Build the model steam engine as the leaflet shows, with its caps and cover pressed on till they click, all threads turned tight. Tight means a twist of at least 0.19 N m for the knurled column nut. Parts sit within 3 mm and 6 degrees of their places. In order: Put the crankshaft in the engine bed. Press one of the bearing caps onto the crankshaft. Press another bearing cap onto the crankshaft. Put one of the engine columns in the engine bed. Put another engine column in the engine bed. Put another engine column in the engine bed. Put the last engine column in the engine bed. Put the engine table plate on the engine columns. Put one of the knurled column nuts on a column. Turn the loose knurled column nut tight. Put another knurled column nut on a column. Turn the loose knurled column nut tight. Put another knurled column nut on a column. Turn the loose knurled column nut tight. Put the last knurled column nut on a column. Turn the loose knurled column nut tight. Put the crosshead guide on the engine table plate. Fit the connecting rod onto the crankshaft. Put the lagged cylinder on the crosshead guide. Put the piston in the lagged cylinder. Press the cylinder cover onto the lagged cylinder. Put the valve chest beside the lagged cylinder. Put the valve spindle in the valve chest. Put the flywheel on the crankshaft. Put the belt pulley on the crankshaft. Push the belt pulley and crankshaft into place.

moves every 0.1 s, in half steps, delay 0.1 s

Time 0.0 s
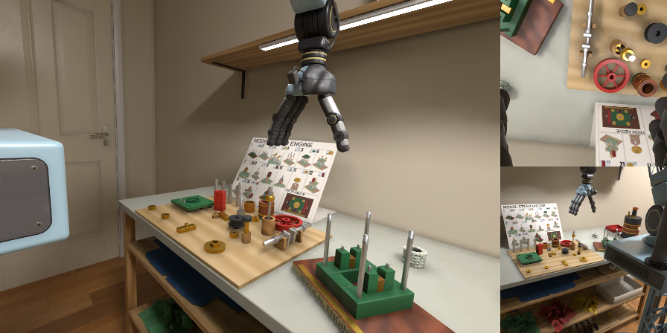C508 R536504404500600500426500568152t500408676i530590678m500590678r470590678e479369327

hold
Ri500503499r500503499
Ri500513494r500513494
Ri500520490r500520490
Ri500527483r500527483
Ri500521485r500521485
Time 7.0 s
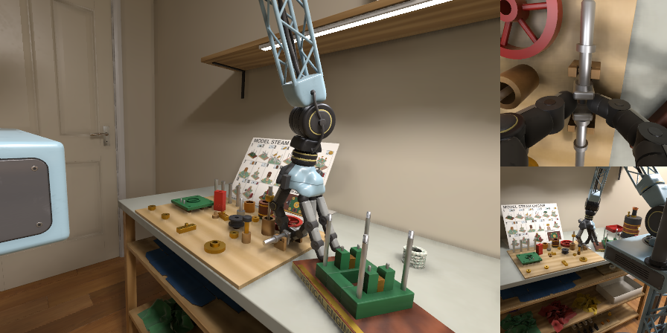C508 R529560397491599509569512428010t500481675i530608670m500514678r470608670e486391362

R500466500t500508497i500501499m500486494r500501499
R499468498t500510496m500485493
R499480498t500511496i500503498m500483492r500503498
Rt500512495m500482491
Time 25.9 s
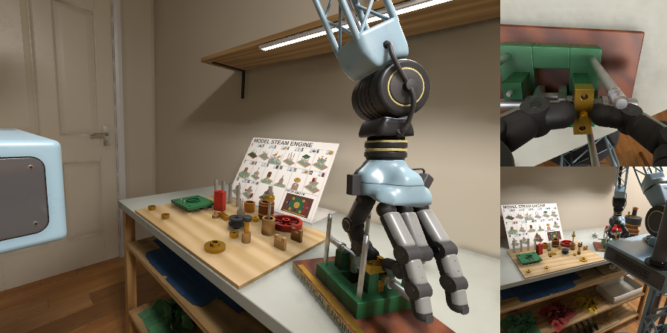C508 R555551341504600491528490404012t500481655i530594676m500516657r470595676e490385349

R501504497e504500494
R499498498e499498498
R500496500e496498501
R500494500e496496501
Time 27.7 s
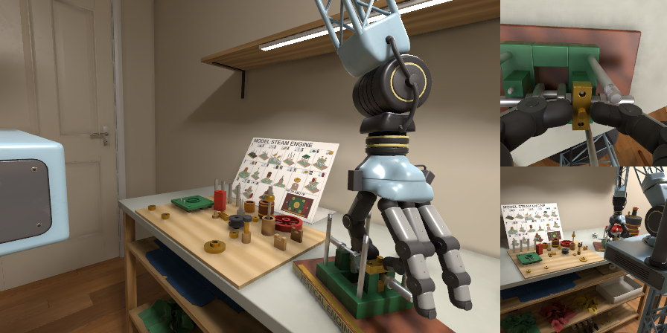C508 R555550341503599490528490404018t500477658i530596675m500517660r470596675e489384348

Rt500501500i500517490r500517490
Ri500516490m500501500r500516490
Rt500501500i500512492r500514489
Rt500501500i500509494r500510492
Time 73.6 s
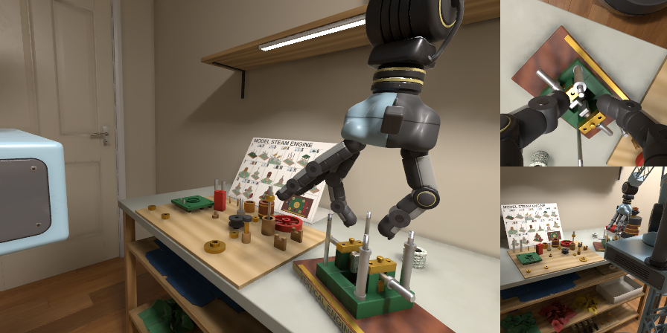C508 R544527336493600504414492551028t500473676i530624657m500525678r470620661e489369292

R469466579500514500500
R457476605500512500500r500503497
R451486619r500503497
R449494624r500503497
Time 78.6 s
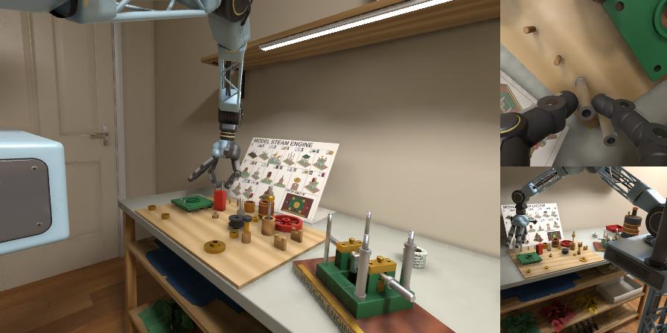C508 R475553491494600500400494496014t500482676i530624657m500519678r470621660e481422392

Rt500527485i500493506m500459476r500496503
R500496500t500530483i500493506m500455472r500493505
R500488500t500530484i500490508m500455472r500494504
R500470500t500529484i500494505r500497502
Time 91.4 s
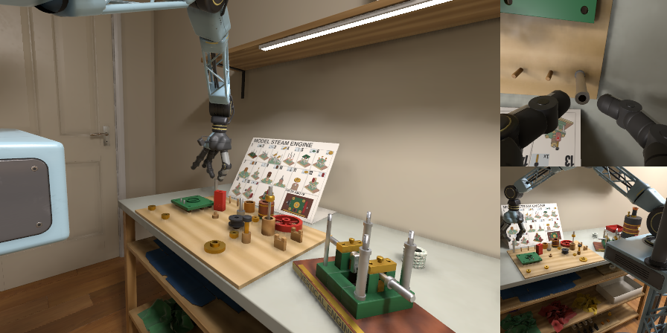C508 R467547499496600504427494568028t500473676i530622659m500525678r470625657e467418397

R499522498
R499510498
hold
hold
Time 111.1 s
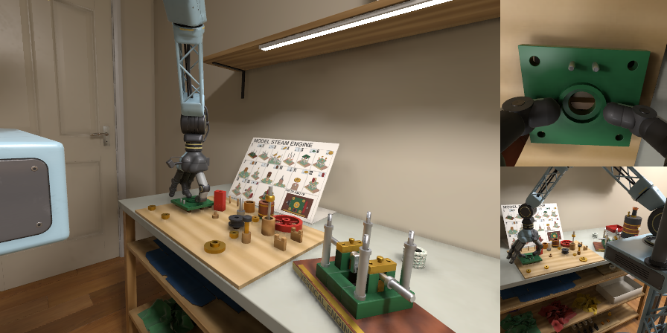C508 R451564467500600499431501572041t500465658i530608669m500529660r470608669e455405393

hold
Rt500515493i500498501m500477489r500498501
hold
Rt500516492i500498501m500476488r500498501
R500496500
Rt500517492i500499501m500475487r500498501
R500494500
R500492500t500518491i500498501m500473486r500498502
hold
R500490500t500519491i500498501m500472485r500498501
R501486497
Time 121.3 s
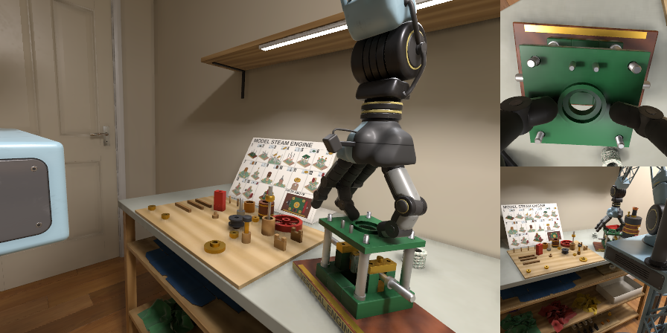C508 R552537350500600499472501596050t500462661i530616664m500536662r470616664e493374317

R500466500t500499500i500502498r500502498
R500458500t500500501i500505496r500505496
R500462500t500500501i500507495r500507495
R500478500t500501499i500506495r500506495
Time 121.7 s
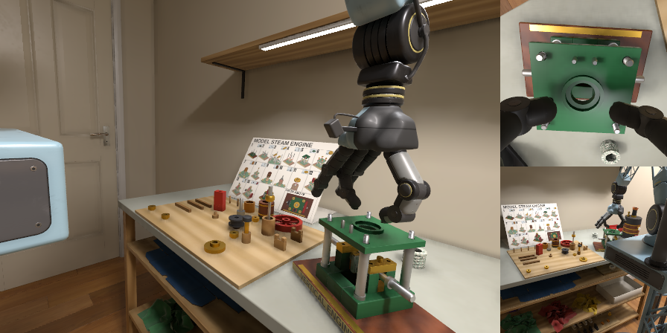C508 R552530350500600499472501596051t500461660i530619661m500536662r470619661e489372315

hold
Ri500502498r500502498
Rr500504497
hold
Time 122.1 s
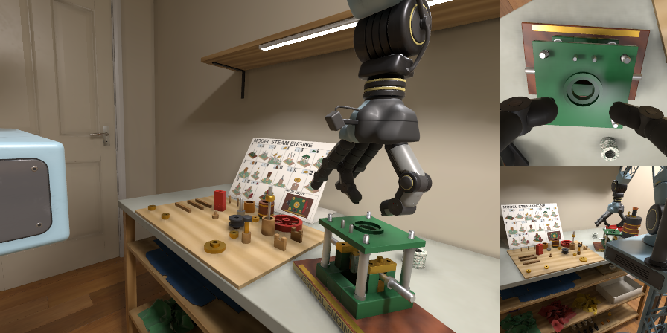C508 R552528350500600499472501596050t500463659i530624657m500536662r470622660e487370315

Rt500493507m500507506
Rt500477516m500524515
Rt500463518m500536517
Rt500456510m500540510
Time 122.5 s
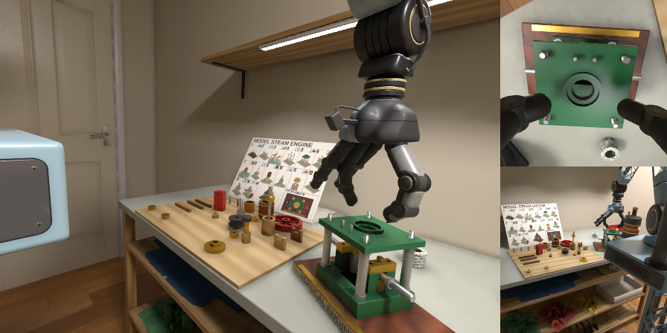C508 R552528350499600499472501596080t500449671i530624657m500552673r470625656e487370315

Rt500466502r500500501
Rt500480497m500517498
hold
hold
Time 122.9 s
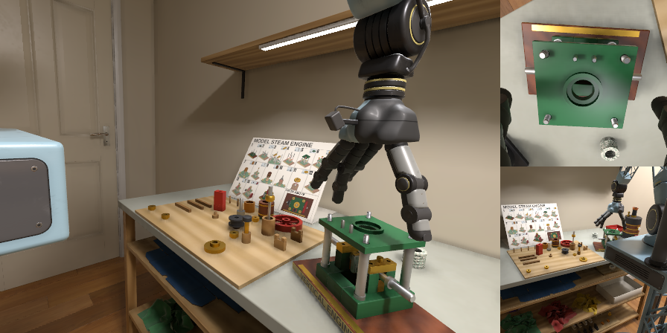C508 R552528350499600499472501596152t500409676i530624657m500588679r470625657e487370315

R481490513500490500500t500501500m500498500
R459482529500476500500t500504500m500494500
R432474548500464500500t500508500m500491500
R413474561500458500500t500510500m500490500
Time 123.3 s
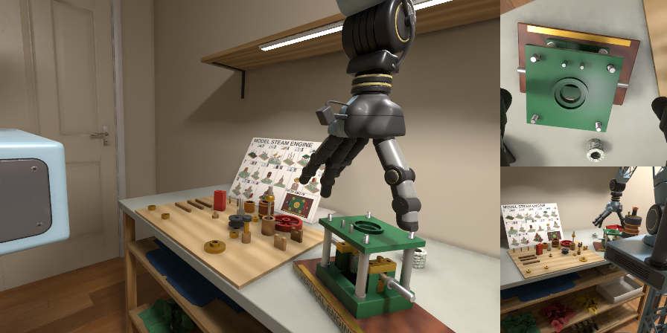C508 R547526354500600499461501592150t500411676i530624657m500585678r470624658e485369315

R401478569500458500500t500510500m500490500
R395484575500460500500t500509500m500490500
R394492578500466500500t500507500m500490500
R394502578501474502500t500506500m500489500
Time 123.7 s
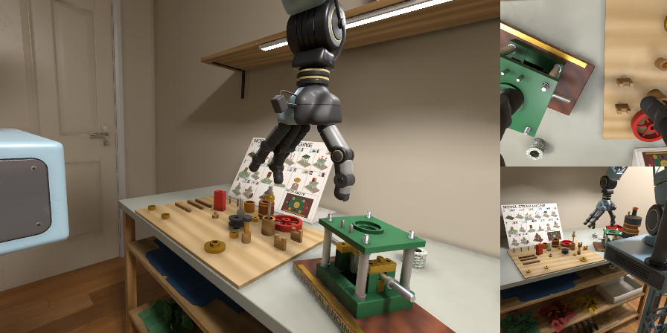C508 R525522369501600499435502576126t500423677i530624657m500572678r470624658e474364317

R394510578501480502500t500507499m500489500
R394514578501482502500t500507499m500489500
R393518576501486502500t500508499m500489500
R394520578501486502500t500508500m500489500
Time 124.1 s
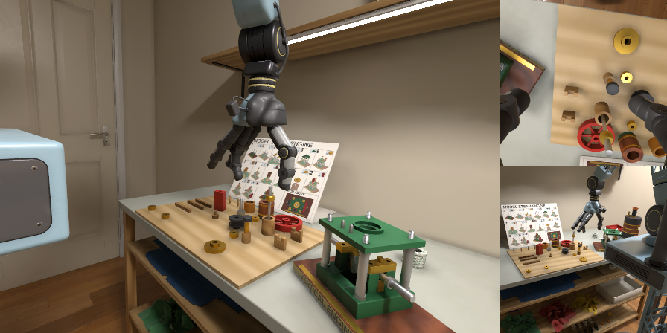C508 R502524386501600498424502565104t500431676i530624657m500558678r470624658e467363325

R396524577501486502500t500509500m500489500
R395524575503486501500t500509500m500488500
R395524575503484501500t500510500m500488500
R393526576501484502500t500510500m500488500
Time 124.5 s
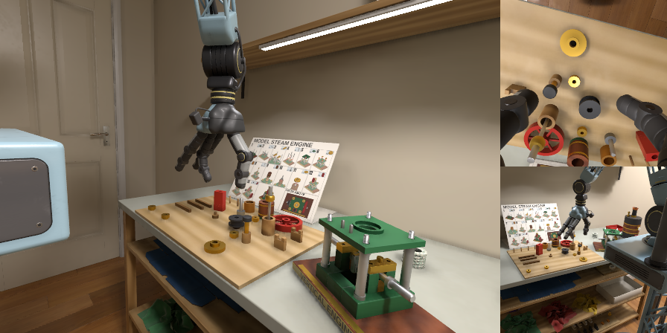C508 R480529403501600499418501557081t500440676i530624657m500544678r470624658e463365336

R395528575500482500500t500509500m500489500
R395530574502478499500t500509500m500489500
R395530574503476501500t500510500m500494500
R398532570503474501500t500511500m500496500
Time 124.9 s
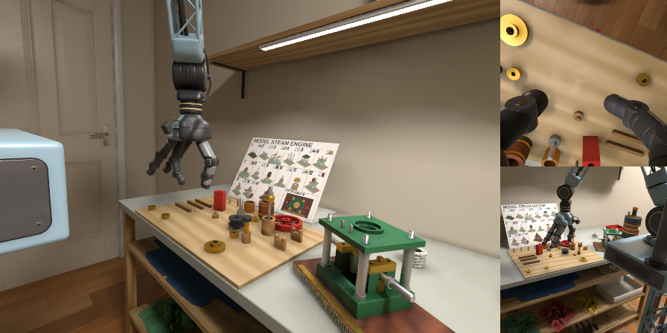C508 R457535419501600499410502544057t500451676i530624657m500531678r470624658e458370352

R408538564503474501500t500512500
R421540553503474501500t500512500
R447540536501480502500t500503499m500494498
R473538518501486502500t500513496i500495504m500478492r500498502
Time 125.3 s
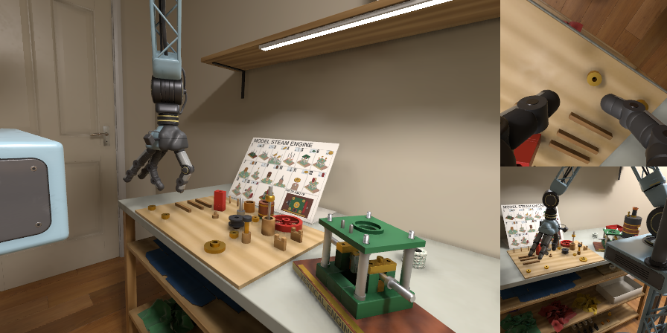C508 R438543432501600499404501526042t500464676i530624657m500529678r470624658e453378367

R491540505t500503500i500501500m500501500r500501499
R498540501502498499500t500503501
R500526500t500500502
R500510500r500502498
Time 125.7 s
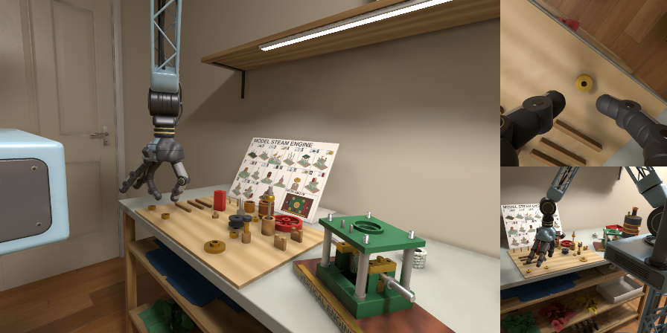C508 R436552433501600499402501522034t500468676i530624657m500526677r470623658e453383374

Rt500501500
hold
R500502500
R500514500
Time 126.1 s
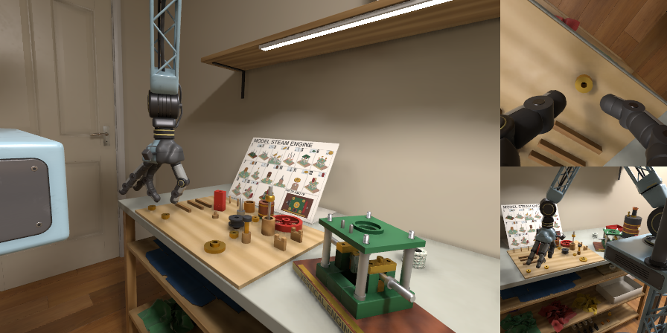C508 R436552433501600500402501522036t500469676i530625657m500528678r470623659e452384375

R500528500r500503497
R500542500
R500546500
R502540499
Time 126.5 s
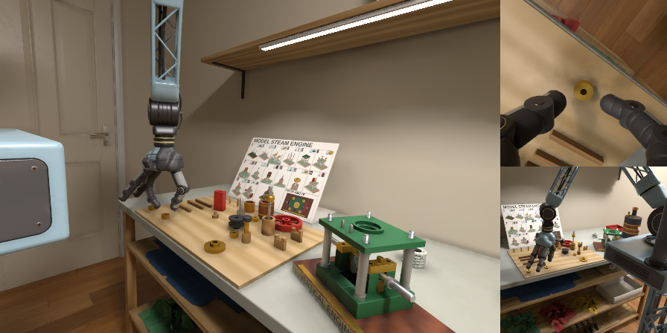C508 R436559433501600500402501522036t500469676i530625657m500528678r470623659e452387379

R500530500
R500514500
hold
hold
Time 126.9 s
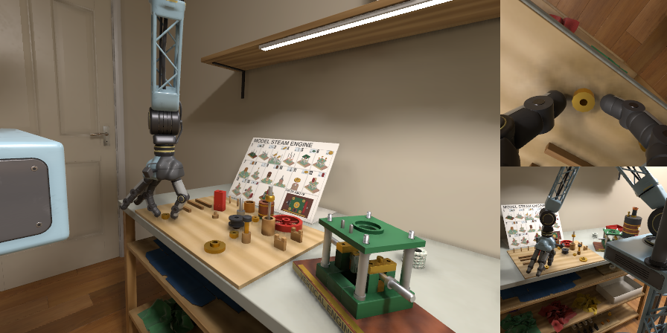C508 R436564434501600500402501522036t500469676i530625657m500528678r470622659e451392384

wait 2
R500506500t500503500m500497500r500502498
R500508500t500505500m500496500
R500506500m500496500
Rt500505500m500496500
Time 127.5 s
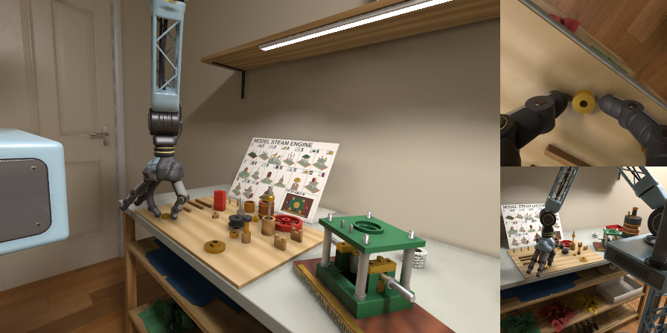C508 R436565434501600500402501522032t500471676i530625657m500526678r470622660e451392384

Rt500505500m500496500
Rt500505500m500496500
Rt500505500m500496501
Rt500505500m500496500
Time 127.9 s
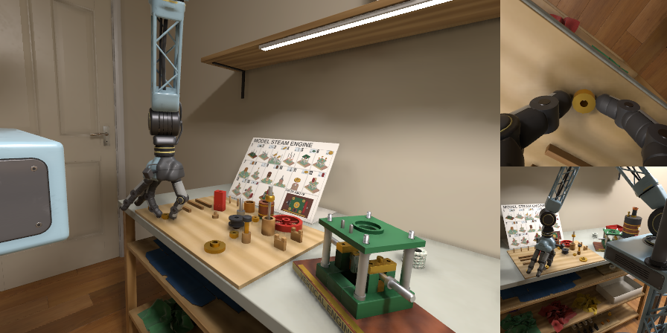C508 R437565433501600500402501522024t500475676i530625657m500523678r470621660e451392384

Rt500501500m500499500
Rt500504498i500497502m500494498r500502498
R499500498t500508497i500493506m500489496r500498502
R499496498t500510496i500493506m500486494r500494505
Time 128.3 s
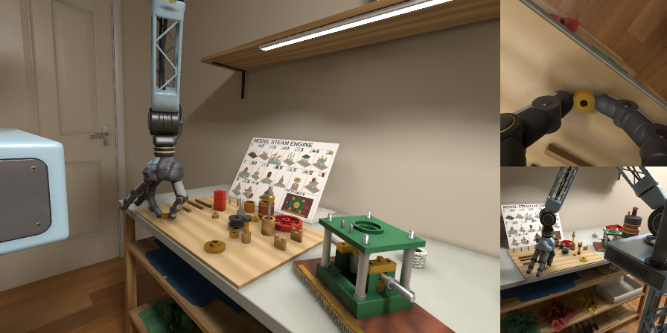C508 R436565434501600500402501522022t500477676i530624657m500521678r470621660e451392384

R500486500t500509497i500492506m500486495r500492506
R500478500t500509497i500492506m500486495r500492506
R500476500i500492506r500494505
R500478500i500492505r500493504
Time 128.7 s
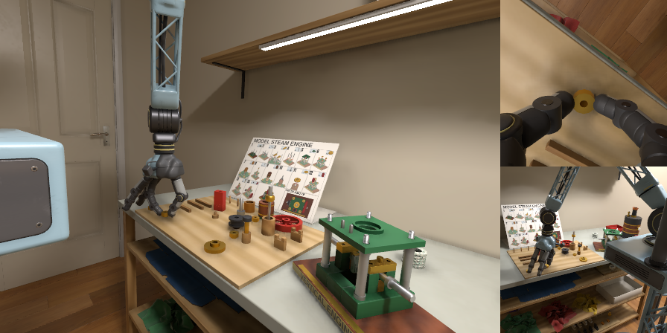C508 R436563433501600500402501522019t500478675i530615665m500520677r470613667e451390382

R500486500i500492505r500496503
R500494500i500492505
Ri500492505
Ri500492504
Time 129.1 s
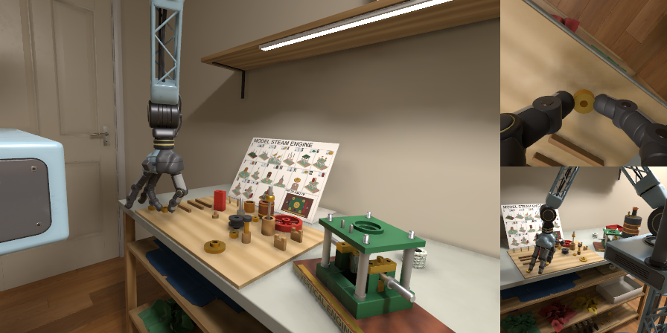C508 R436560433501600500402501522019t500478675i530605671m500520677r470606672e451388380

R503498497
R521492486500498500500
R541484473501496502500i500497501
R566472453501492502500
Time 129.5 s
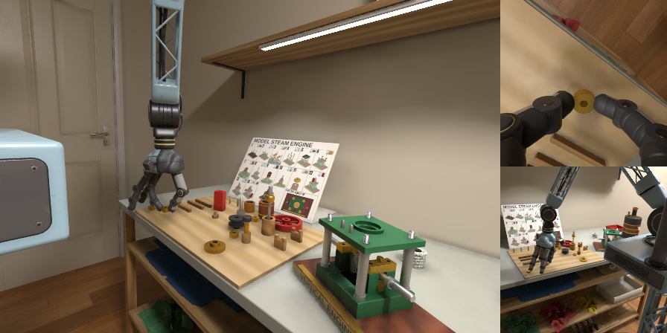C508 R438559432501600500402501521019t500478675i530597675m500520677r470608671e453388379

R585464440500490500500e544462438
R592462436500490500500e541460430
R592462437500490500500e546466426
R589464439498490501500e548470426
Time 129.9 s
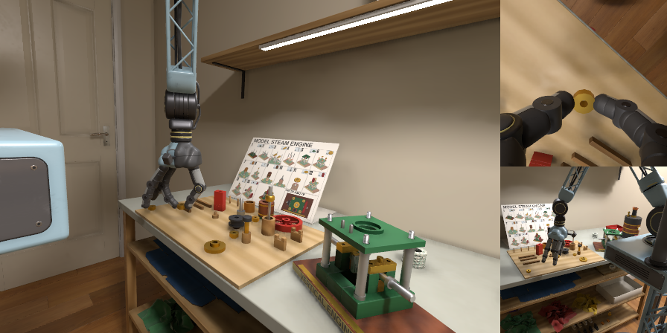C508 R454552421501600501401501515019t500478675i530595676m500520677r470608671e462380367

R587464439498490501500
R584466443500488500500
R582466443500488500500
R580466444498488501500
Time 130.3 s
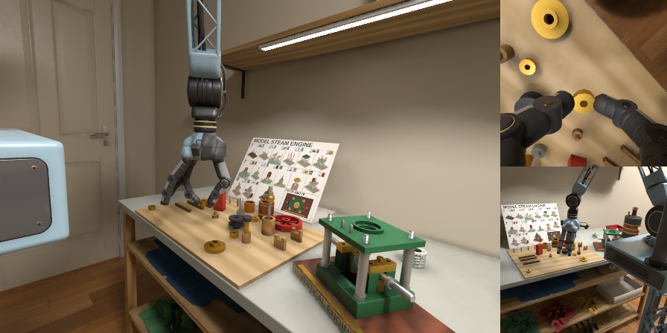C508 R473544408500600501400500507019t500478675i530595676m500520677r470608671e472374350

R581466446498488501500
R581468446500488500500
R581468446500486500500
R582466443499484498500
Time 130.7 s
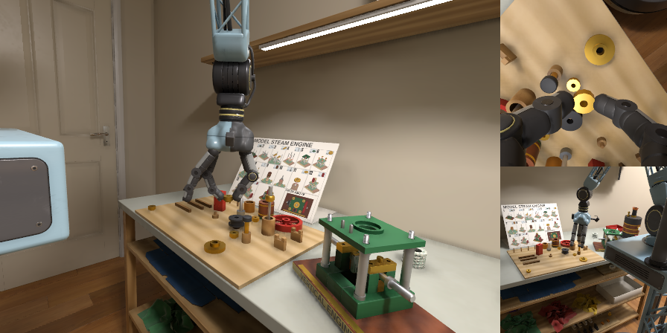C508 R490537396499600501400500497019t500478675i530595676m500520677r470608671e479371334

R584466443497484499500
R584468443498482501500
R586468442500480500500
R589468441500480500500
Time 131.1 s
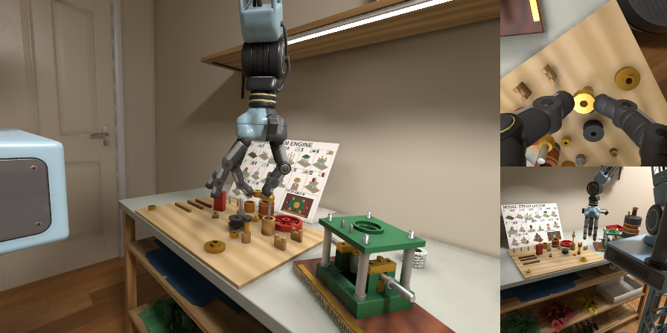C508 R508530384499600500401499484019t500478675i530595676m500520677r470608671e482368319

R594468435500478500500
R600472430500478500500
R603476425498478501500
R605478425498478501500
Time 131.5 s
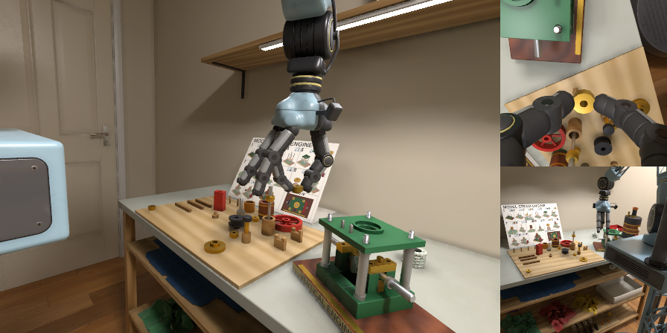C508 R528523370499600501405499469019t500478675i530595676m500520677r470608671e486368304

R607482424500478500500
R605488420500478500500
R600498424499482498500
R591506434499484498500
